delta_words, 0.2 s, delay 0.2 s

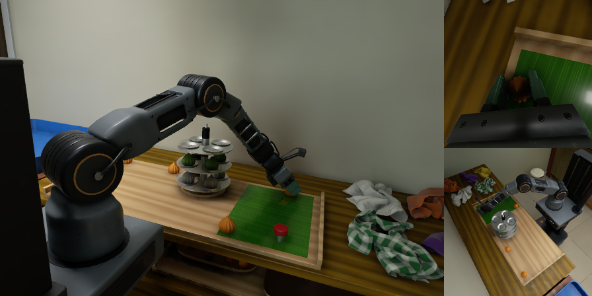R 278 425 942, 70 71 6, 9 0 -100, 37. Base. Camera 466, 2 30 95, 100 -7 0

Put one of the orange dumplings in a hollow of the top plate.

R left 5 up 18 near 1 close 1 B500500500
